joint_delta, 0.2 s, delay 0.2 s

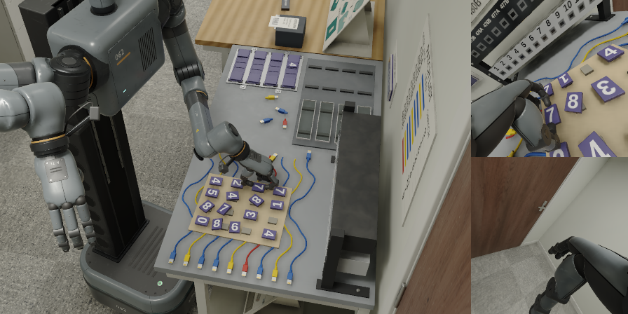R joints 83 144 -68 113 -84 76 -142, 359 -518 482, 0 0 -100, 71 -71 0, 96, tips 17 -13 122, 29 106 123, 6 107 125, -18 107 121. L joints 5 13 -50 99 -24 -83 76, 471 54 16, 0 0 -100, -92 -38 0, 19, tips 17 -22 107, 26 -70 109, 6 -44 72, -13 -40 64. Torso joints 731. Base. Camera 902 -933 1296, -31 61 -73, 89 45 -1

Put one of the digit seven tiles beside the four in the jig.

R500501501501500501501500 L470536535600515463451485t500495499i499506498m500500495r500499496 B500500500
